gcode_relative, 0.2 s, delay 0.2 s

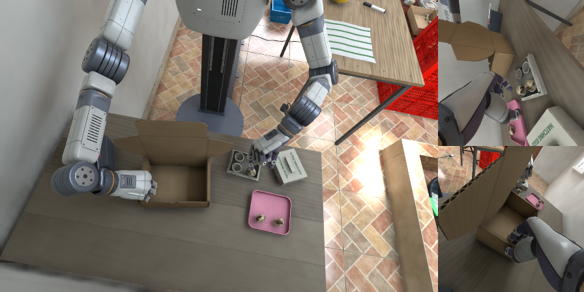R 643 -123 871, -13 -3 -99, -23 97 0, 4, tips 16 34 125, 21 53 126, 4 53 125, -13 54 120, -27 51 109. L 511 233 863, 57 15 -81, -25 97 0, 31, tips 15 -15 124, 16 -78 125, 7 -44 67, -10 -40 59, -22 -40 54. Base. Camera 819 74 1583, -44 1 -90, -16 98 9

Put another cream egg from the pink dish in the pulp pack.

T1 G91 G1 X0.0 Y0.0 Z0.0 A0.0 B0.0 C0.0 S0.0
T2 G91 G1 X42.3 Y21.9 Z-0.4 A0.3 B-1.7 C5.6 S33.8
T2 M100 (middle) 0.0 0.1 1.1
T2 M100 (ring) 0.1 0.4 1.4
T2 M100 (little) -0.2 0.0 1.1
